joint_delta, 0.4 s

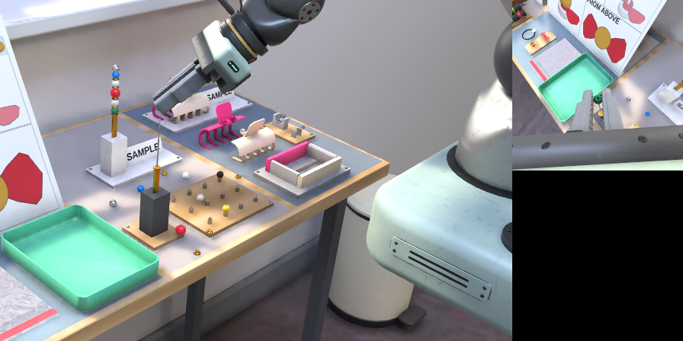R joints -47 21 -24 141 -47 -35 -151, 427 265 215, 45 58 -69, 79 -62 0, 11. Torso joints 546. Camera -262 952 647, 53 -70 -48, -75 -65 11

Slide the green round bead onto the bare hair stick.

R496533498501532471474498
